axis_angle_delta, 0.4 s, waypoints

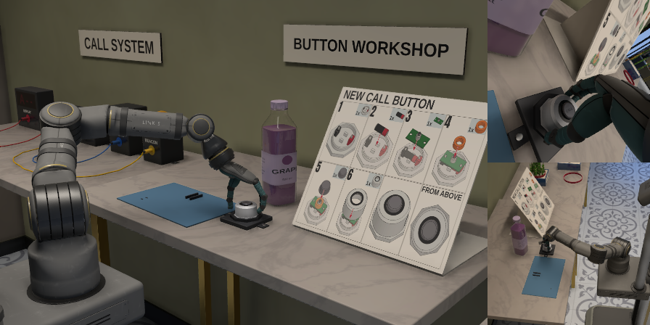R 506 -68 39, 0 0 -100, 44 -90 0, 62, tips 14 2 105, 20 77 105, 5 76 106. Base. Camera -470 -984 513, 70 66 -26, 68 -73 -1

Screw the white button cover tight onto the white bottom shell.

position: -0.1 -0.1 -0.1; rotation: -0.01 0.01 1.00 38.5; gripper: 6.2; thumb: 0.0 0.0 0.0; index: 0.0 -0.1 0.0; middle: 0.0 0.0 0.0
base: 0.0 0.0 0.0
